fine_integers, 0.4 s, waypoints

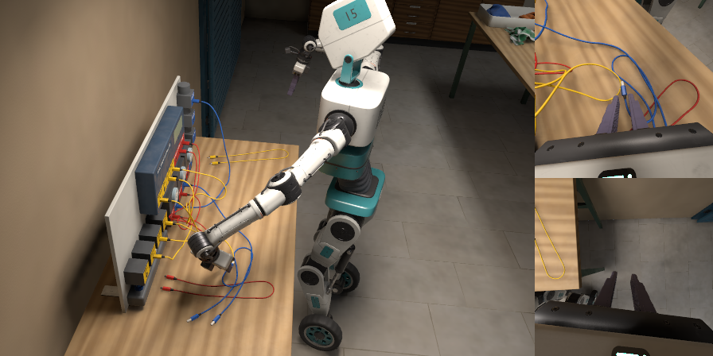R 415 -439 191, 25 2 -97, 10 -100 0, 32. L 285 618 35, -6 -53 -85, -99 13 -1, 21. Base. Camera -196 1679 1274, 25 -76 -59, -93 -35 6
41541,-43928,19101,-31010,-1549,-3880,3203,28457,61750,3463,17606,-20154,5173,2122,0,0,0

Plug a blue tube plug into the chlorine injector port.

41507,-43904,19125,-30983,-1510,-3784,3203,28097,59638,1924,17626,-20175,5120,2122,4,0,0
